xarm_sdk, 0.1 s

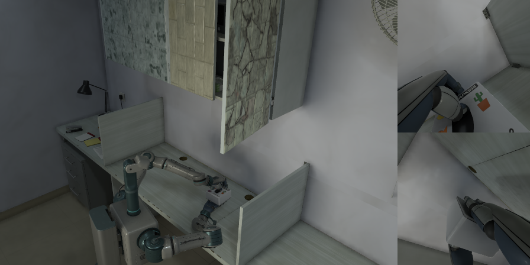R 613 80 201, 43 18 88, 77 44 -46, 26, tips 54 104 74, 27 140 92, 5 151 96, -17 142 93, -40 121 80. L 683 105 184, 41 -11 -91, -91 -15 -39, 0, tips 16 -42 121, 21 -58 122, 3 -52 122, -13 -53 119, -27 -57 107. Camera -386 -1365 1517, 45 76 -46, 86 -51 1
right.set_servo_cartesian([613.2, 79.7, 201.3, -27.7, 3.0, -62.0])
right.set_gripper_position(241)
right.move_thumb(54.4, 104.1, 74.2)
right.move_index(27.0, 140.0, 91.9)
right.move_middle(4.5, 150.8, 95.9)
right.move_ring(-17.1, 141.7, 92.6)
right.move_little(-39.7, 120.9, 79.6)
left.set_servo_cartesian([683.4, 104.7, 183.8, -156.5, -9.3, -84.5])
left.set_gripper_position(0)
left.move_thumb(15.6, -41.9, 120.9)
left.move_index(21.3, -58.1, 121.9)
left.move_middle(3.3, -52.2, 122.1)
left.move_ring(-12.7, -52.5, 119.1)
left.move_little(-27.3, -56.6, 107.4)

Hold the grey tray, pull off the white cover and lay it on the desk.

right.set_servo_cartesian([613.2, 79.8, 202.1, -27.8, 3.0, -62.0])
right.set_gripper_position(243)
right.move_thumb(54.6, 103.9, 74.3)
right.move_index(27.0, 139.8, 92.9)
right.move_middle(4.5, 150.8, 96.1)
right.move_ring(-17.0, 141.6, 92.8)
right.move_little(-39.7, 119.2, 81.8)
left.set_servo_cartesian([683.5, 104.8, 185.9, -156.2, -9.2, -84.5])
left.move_thumb(18.4, -66.3, 107.3)
left.move_index(20.5, -46.1, 117.9)
left.move_middle(4.4, -44.5, 118.3)
left.move_ring(-12.7, -52.3, 119.1)
left.move_little(-26.8, -56.2, 107.5)
